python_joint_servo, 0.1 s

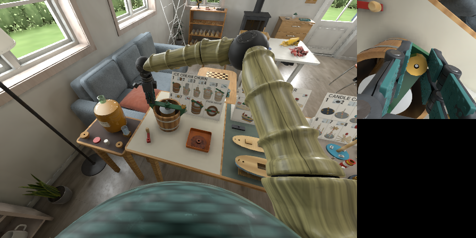R joints 105 3 64 77 111 69 -26, 788 191 972, 0 0 -100, 100 5 0, 24. Torso joints 694. Base. Head 1 49. Camera 128 1 1540, 66 1 -75, 2 -100 0
arm.servo_j([1.829, 0.047, 1.109, 1.344, 1.943, 1.211, -0.450])
arm.gripper.move(0.024)
torso.move(0.694)
base.move(0.000, 0.000, 0.000)
head.move(0.019, 0.854)

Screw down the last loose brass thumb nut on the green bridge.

arm.servo_j([1.856, 0.032, 1.067, 1.342, 1.988, 1.182, -0.011])
arm.gripper.move(0.000)
